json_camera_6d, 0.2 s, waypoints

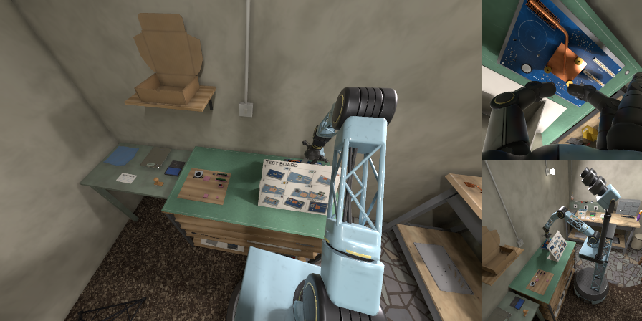R 459 35 1088, 4 66 75, 91 -34 25, 19, tips 0 -22 158, 30 125 157, 0 20 160, -30 125 157. Base. Head 15 48. Camera 1741, 0 -67 -74
{"arm": {"position": [0.459, 0.035, 1.088], "rotation": [-0.417, -0.674, 0.610, 0.908, -0.339, 0.247], "gripper": 0.019, "thumb": [0.000, -0.022, 0.158], "index": [0.030, 0.125, 0.157], "middle": [0.000, 0.020, 0.160], "ring": [-0.030, 0.125, 0.157]}, "base": [0.000, 0.000, 0.000], "head": [0.260, 0.836]}

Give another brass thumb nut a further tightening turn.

{"arm": {"position": [0.471, 0.038, 1.089], "rotation": [-0.768, -0.478, 0.426, 0.640, -0.595, 0.486], "gripper": 0.019, "thumb": [0.000, -0.023, 0.158], "index": [0.030, 0.125, 0.157], "middle": [0.000, 0.020, 0.160], "ring": [-0.030, 0.124, 0.157]}, "base": [0.000, 0.000, 0.001], "head": [0.260, 0.836]}
